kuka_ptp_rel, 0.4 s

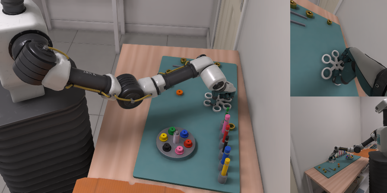R joints 52 2 52 16 -67 -26, 691 -203 21, 0 -1 -100, 92 40 0, 24, tips 16 20 106, 16 74 108, 6 44 74, -9 40 66, -21 39 60. Torso joints 315. Base. Camera 29 -974 970, 28 66 -69, 92 -39 0

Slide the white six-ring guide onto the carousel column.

PTP_REL {A1 -0.03, A2 0.04, A3 -1.37, A4 0.22, A5 1.33, A6 -0.46}
GRIP(24.1)
